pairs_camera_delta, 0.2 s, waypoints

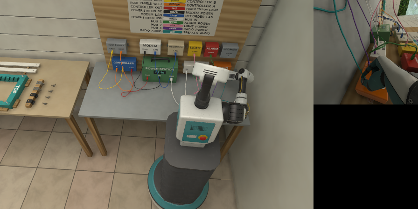R 570 -229 1761, 4 -20 98, -100 -5 3, 1, tips 15 35 124, 16 58 125, 7 45 63, -10 43 56, -22 42 51. Base. Camera 2168, 1 -60 -80

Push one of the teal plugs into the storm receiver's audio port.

position x=+0 y=-5 z=+2 rotation rx=+0.0 ry=-0.4 rz=-0.4 grip=-1 thumb thumb_x=+1 thumb_y=+7 thumb_z=-2 index index_x=+1 index_y=-7 index_z=-2 middle middle_x=+0 middle_y=+0 middle_z=+0 ring ring_x=+0 ring_y=-1 ring_z=+0 little little_x=+0 little_y=+0 little_z=+0 | base forward=+0 left=+0 turn_left=+0.0
